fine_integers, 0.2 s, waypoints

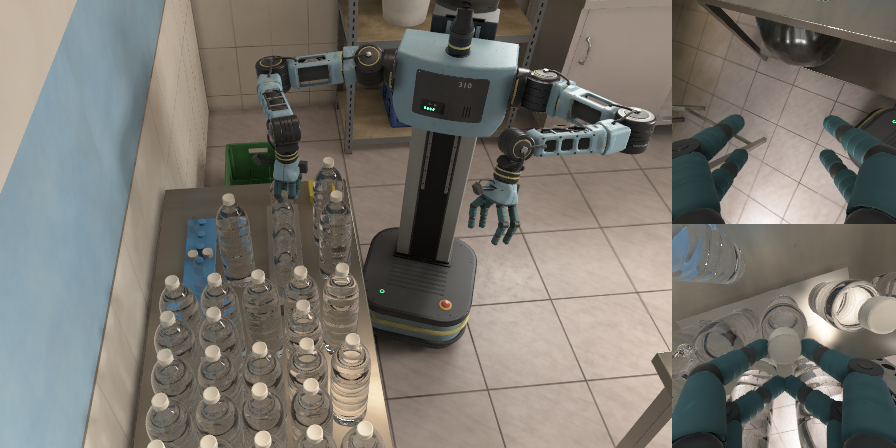R 431 -369 231, 0 0 -100, -100 -8 0, 23, tips 19 -19 130, 19 20 130, -19 6 126, -19 -5 126. L 485 161 294, 41 -7 -91, -70 -66 -27, 71, tips 19 43 131, 19 -44 131, -19 -44 131, -19 44 131. Base. Camera 1561 40 1371, -67 -16 -72, -25 97 1
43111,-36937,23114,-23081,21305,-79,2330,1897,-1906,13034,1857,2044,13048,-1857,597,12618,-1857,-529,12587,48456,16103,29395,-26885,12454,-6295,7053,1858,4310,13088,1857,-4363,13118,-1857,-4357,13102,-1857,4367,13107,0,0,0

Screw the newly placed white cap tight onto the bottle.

44086,-37193,22573,-16896,26479,58,795,1896,594,11834,1857,-1756,10948,-1857,-1504,11218,-1857,1571,11187,48520,16037,29382,-26882,12457,-6282,7007,1858,4290,13088,1857,-4327,13120,-1857,-4322,13103,-1857,4352,13098,-1,4,-1
